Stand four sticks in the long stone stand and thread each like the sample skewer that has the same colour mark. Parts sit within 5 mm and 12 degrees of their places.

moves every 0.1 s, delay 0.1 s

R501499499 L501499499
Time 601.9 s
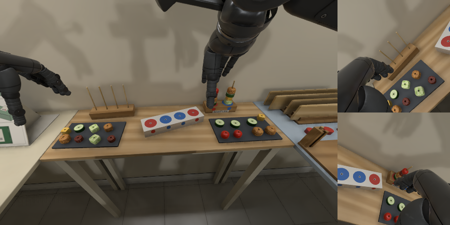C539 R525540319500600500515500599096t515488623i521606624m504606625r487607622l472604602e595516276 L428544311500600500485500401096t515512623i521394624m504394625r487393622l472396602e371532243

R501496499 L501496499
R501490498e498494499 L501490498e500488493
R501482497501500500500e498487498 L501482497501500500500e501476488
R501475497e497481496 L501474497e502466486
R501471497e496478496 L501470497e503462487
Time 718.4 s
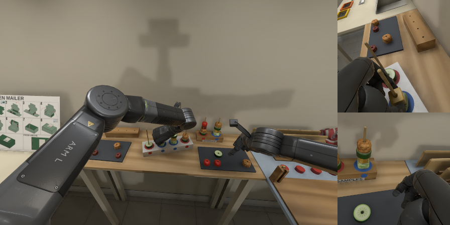C533 R576616353473594522563500578038t515511625i515582626m506544574r490540566l478539559e627557266 L491621371496594534599500513014t515475624i515436626m507456568r490459561l478460555e461542318

R497499500500501500500 L498478482500499500500t500507500i500491499m500500502r500500502l500500502e527448477
R492502503500503500500 L488461483500497500500t500511500i500487499e508448478
R484507508500506499500 L479450486500495500500t500508500m500500502r500500502e485458484
R474512515500510499500 L473447488499495500500t500503500m499500504r500500502l500500502e469467489
R471514517500510500500 L468450492499494500500r500500502e462476493
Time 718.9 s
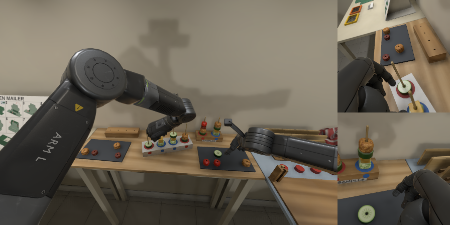C532 R570619356475594523568500573038t515511625i515582626m506544574r490540566l478539559e621558274 L484602364494594534598500518031t515485624i515422625m506456571r490459563l478460557e461519309

R479515512500508500500 L460461498499494500500t500499500m500500503r500500502e454489499
R491513505 L452474504500493500500l501500501e451500503
R497507500 L448492510500493500500r500501501e456507504
L445505514500493501500r500501501e459516506
L443515514500494501500l500501501e460520506
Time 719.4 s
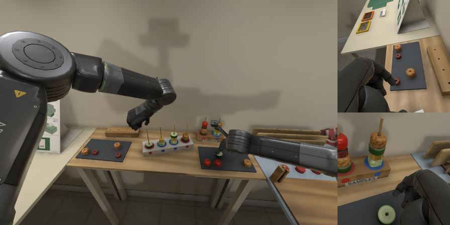C533 R565624359477594525573500568038t515511625i515582626m506544574r490540566l478539559e617561280 L462592367490594532596500529030t515484624i515422625m506456574r490460566l479460559e439518309

L443520509500494500500e455524504
L445522502501496500500e454524501
L445525496501497500500e451527497
L448527491501498500500e453529494
L449528489500498500500e452533490
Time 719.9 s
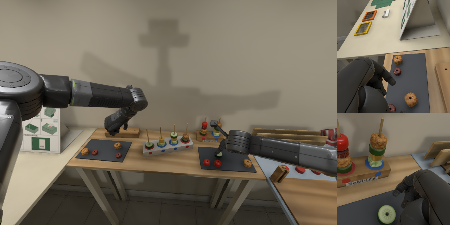C533 R565624359477594525573500568038t515511625i515582626m506544574r490540566l478539559e617561280 L434604368488594532593500535030t515484624i515422625m506456574r490460566l478461560e415531308

L450529488500498500500e454535487
L449529487e458533484
L450529487500498501500e461533481
L455527488
L469524492
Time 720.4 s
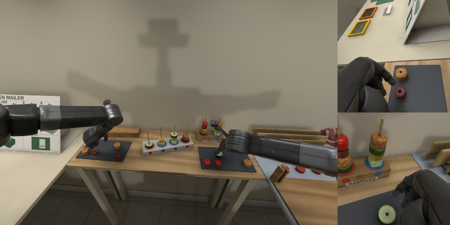C533 R565624359477594525573500568038t515511625i515582626m506544574r490540566l478539559e617561280 L410619362487594531592500538030t515484624i515422625m506456574r490460566l478461560e395547300

R501500499 L483518495e490515494
L494510498e496510498
hold
hold
hold
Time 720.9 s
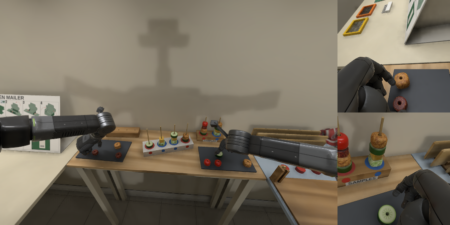C533 R565624359477594525573500568038t515511625i515582626m506544574r490540566l478539559e617561280 L405625361487594531592500538030t515484624i515422625m506456574r490460566l478461560e392551298

hold
hold
L502498499
R501499499
L502498498
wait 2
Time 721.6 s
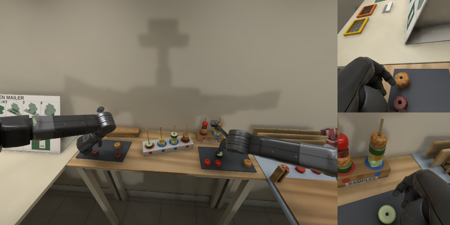C533 R566624359477594525573500568038t515511625i515582626m506544574r490540566l478539559e617561280 L406624361487594531592500538030t515484624i515422625m506456574r490460566l478461560e392550298

hold
R501511498t500504500i500496500
R501522498500501500500
R501525498t500504500i500495500
R501516499t500504500i500495500
R501507499t500504500i500494500 L501499499
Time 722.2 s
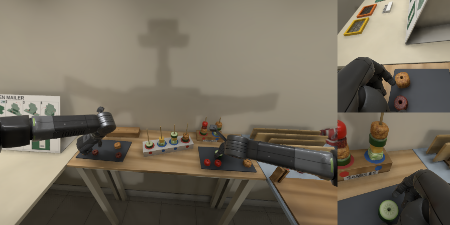C533 R566632359477594525574500567031t515515625i515578626m506544574r490540566l478539559e616565281 L406624361487594531592500538030t515484624i515422625m506456574r490460566l478461560e392551298

Rt500504500i500494500
Rt500504500i500494500
Rt500504500i500493500
Rt499505500i500493500
Rt499501499i500497499
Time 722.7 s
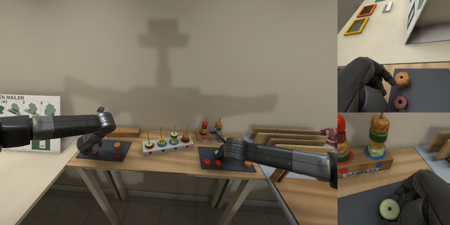C533 R566633359477594525574500567023t516519625i515570626m506544574r490540566l478539559e616565281 L406624361487594531592500538030t515484624i515422625m506456574r490460566l478461560e393551298

R500497499t500506499i501494498m500500499r500500499
R500492499t501508499i501492498m500500497r500500497l501500497
R497481499t500506499i500495499
R492471500t500505499i500496499m500500497r500500497
R476469502m500500497r500501497l500501498
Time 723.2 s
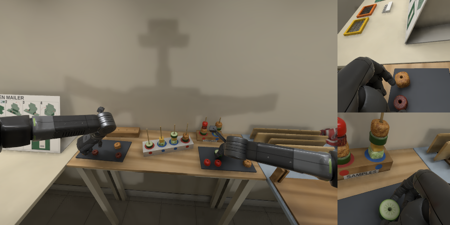C533 R565629359477594525574500567021t515520624i515568625m506544571r490540563l479539557e616563281 L406624361487594531592500538030t515484624i515422625m506456574r490460566l478461560e392551298

R460470504
R450474504
R448475505e464487527
R448476505e462486525
R448475505
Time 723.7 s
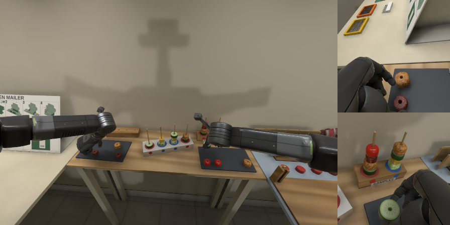C533 R544615361477594525574500567021t515520624i515568625m506544569r490541561l479540555e601556292 L406625361487594531592500538030t515484624i515422625m506456574r490460566l478461560e393550298

R449476504
R449476504
R449476505
R449476505
R449476505
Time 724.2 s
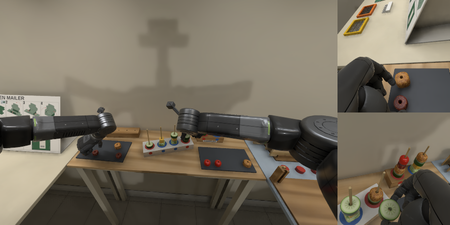C533 R518604364477594525574500567021t515520624i515568625m506544569r490541561l479540555e579551301 L406625361487594531592500538030t515484624i515422625m506456574r490460566l478461560e393551298

R452477504
R462482503 L501498499
R473486502
R487492500t501504499
hold
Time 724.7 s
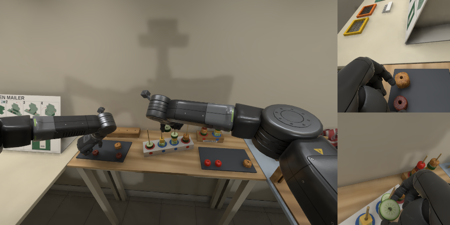C533 R499596366478594525574500567021t515520624i515568625m506544569r490541561l479540555e563548303 L406625361487594531592500538030t515484624i515422625m506456574r490460566l478461560e394551299

hold
hold
hold
R495500506
R489500513
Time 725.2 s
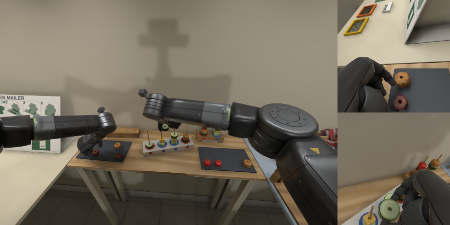C533 R498595366477594525574500567021t516520624i515568625m506544568r490541561l479540555e561548303 L406625361487594531592500538030t515484624i515422625m506456574r490460566l478461560e393551298

R488500514
R491500510
R495501506
R499503502
R501505500
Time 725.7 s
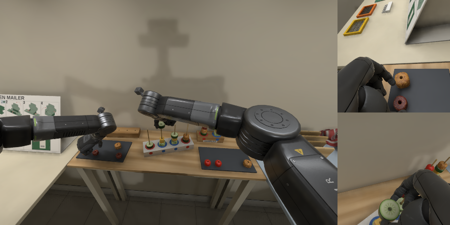C533 R493596372477594525574500567021t516520624i515568625m506544568r490541561l479540555e555549303 L406625361487594531592500538030t515484624i515422625m506456574r490460566l478461560e393551298

R502509499
R501517499e500516501
R502525499e501526502
R502533499e499529502
R502536499
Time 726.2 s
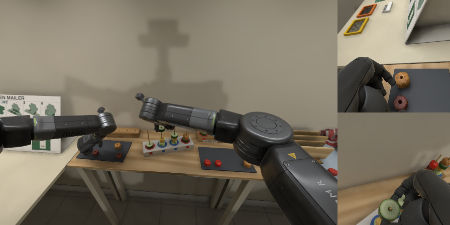C533 R493605372477594525574500567021t516520624i515568625m506544568r490541561l479540555e555558304 L406625361487594531592500538030t515484624i515422625m506456574r490460566l478461560e393551298

R502529499
R501518499e499515499
R501508499e499511499
hold
hold
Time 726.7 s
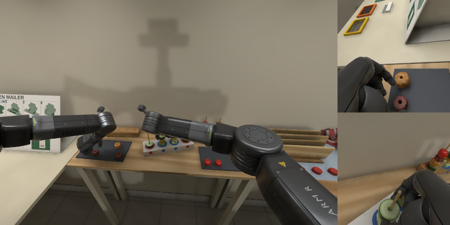C533 R494616372477594525574500568021t516520624i515568625m506544568r490541561l479540555e555564304 L406624361487594531592500538030t515484624i515422625m506456574r490460566l478461560e393550298

hold
R501500498t501503500i500497500 L502512498t500497500i500503500
Rt500501500i500499500e498500500 L503523498t500495500i500505500e501518503
R501499499t500499500i500501500 L502524498501499500500t500495500i500505500
R501496499 L501516499t500496500i500505500
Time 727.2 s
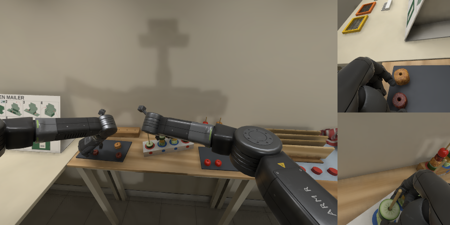C533 R494616372477594525574500567022t516519624i515569626m506544568r490541561l479540555e555564304 L407631360487594531592500538025t515481624i515426625m506456574r490460566l478461560e394555299

R502488494t500498500i500502500 L501507499t500496500i500505500
R505482487t500497500i500502500 Lt500496500i500505500
R512486476t500494500i500507500m500500501r500500501l500500501 Lt500496500i500505500
R521495468t500494500i500510500m500500502r500500502l500499502 L500500499t500496500i500505500
R537502471t499497500m500500504l500498503 L500498499t499495500i500505500
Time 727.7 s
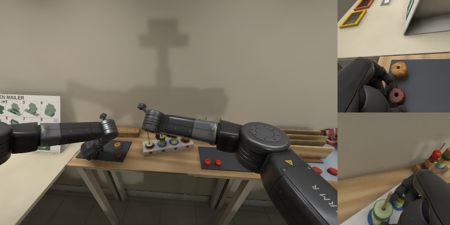C533 R496611366477594526574500567030t516514624i515575626m506544569r490541562l478540555e563561304 L407633361487594532592500539017t516476624i515432626m507456574r490460566l478461560e394556300

R551504480m500500504r500500502l501499503 L501493499t499495500i500506500
R559505486m500500503r500500502 L504481499500501500500t500497499i500504499
R560504487r500500502 L510469499500502500500t501494498i501507498m500500497r500499498l501499498
R560504487m500500501r500500502l500500501e553504481 L525463499500505500500t501496499i501504499r500500497
R558504488 L539465499500508500500t501494499i501505499m500500497r500500497l501500497
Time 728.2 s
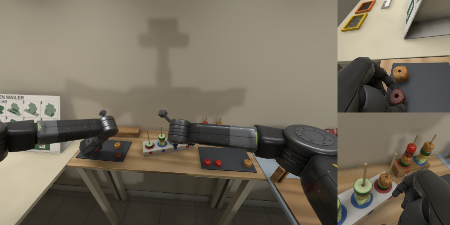C533 R522613357477594526574500567035t515512624i515581626m506544574r490541565l479539559e590561298 L409625360488594532593500537013t515474624i515435626m507456573r490459565l479461558e393553299

R558505488 L549468500500510500500i500505499m500500497r500500497l500500498e517483512
R559505488 L551469500500510500500m500500497l500500498e522479514
R558505489 L551470500500510500500e526478515
R559505488 L551469499500511500500
R558505488 L550469499500511500500
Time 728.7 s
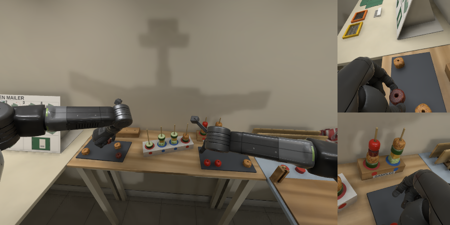C533 R550616353477594525574500567035t515512624i515581626m506544574r490541566l479539559e614562283 L433610361493594534598500521012t515473624i515436626m507456569r490460561l479461555e404543306

R559505488 L551470500500511500500
R558505489 L553473501500511500500
R557505489 L554477502500511500500
R557505489 L555482504500511500500
R554505489 L555487506500512500500
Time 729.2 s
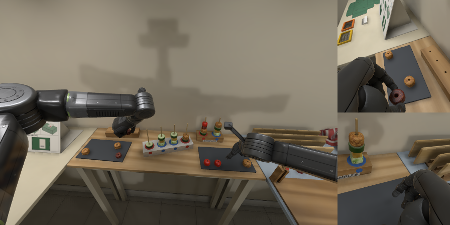C532 R579619348477594525574500567035t515512624i515581626m506544574r490541566l479539559e630563262 L459597363499594535600500502012t515473624i515436626m507456568r490460561l479461555e419538313

R541509491 L556492506500512500500
R525512494500499500500 L557494507500512500500
R511509497 L556496508500512499500e546498508
L555496508500512499500e544498505
L556497508501511499500t501495499i501506499r500499499l500499499e547500503
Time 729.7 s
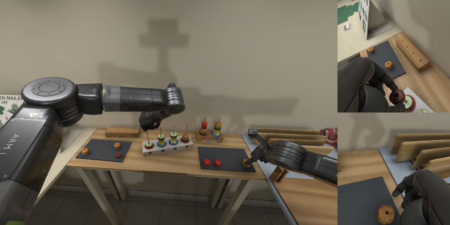C533 R594624345476594525573500568035t515512624i515581626m506544574r490541566l479539559e634564253 L488594367506594533598500482012t515473624i515436626m507456568r490460561l479461555e441537318

L557499508501509499500t501494499i501506498m500500499e552505502
L556502509501506500500t501493499i501507498m500500498r500499498l500499499e556508499
L554502510t501492498i501507498m500500498l500500498
L543502508m500500498r500499498l500500498
L530503505500501499500e534516496
